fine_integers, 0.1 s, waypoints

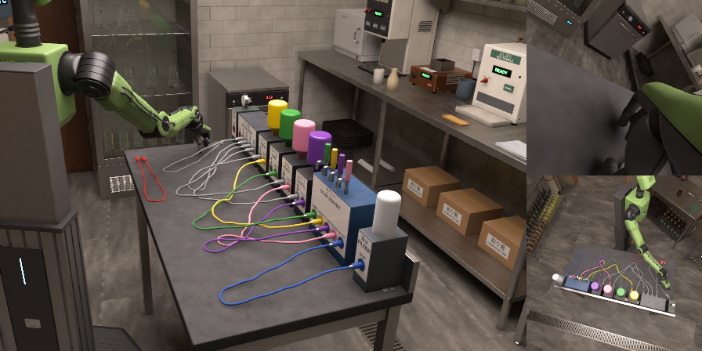R 688 -356 5, -2 -24 -97, 100 -10 1, 29, tips 16 17 107, 16 78 108, 6 43 74, -10 40 66. Base. Camera -1307 -748 845, 90 6 -42, 9 -100 4
68841,-35561,475,21937,19888,-2628,2859,1574,1686,10695,1590,7766,10776,645,4324,7417,-987,3998,6626,0,0,0

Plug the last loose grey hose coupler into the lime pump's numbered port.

68984,-35493,3609,21943,19854,-2661,2937,1490,1670,10707,1582,7729,10765,610,4400,7346,-989,4010,6599,7,0,-3
